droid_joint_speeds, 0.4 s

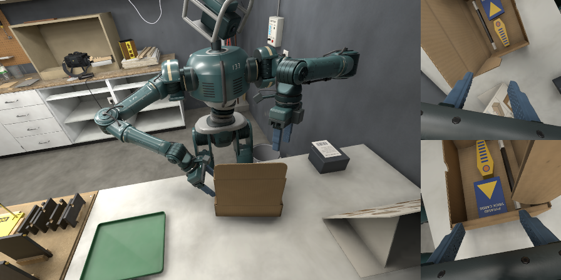R joints 75 55 -100 114 -93 41 -24, 409 -109 89, 11 56 -82, 98 -20 0, 89. L joints 103 34 -86 97 -84 93 -77, 484 115 319, 15 -7 -99, -62 77 -15, 57. Torso joints 479. Base. Camera 926 -128 711, -79 4 -61, 13 99 -10

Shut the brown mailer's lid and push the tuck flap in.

[0.00, 0.00, 0.00, 0.00, 0.00, 0.00, 0.00, 0.19, 0.08, -0.71, -0.03, -1.05, 0.09, 0.24, -0.01, 0.26, 0.000, 0.000, 0.000, 0.000]
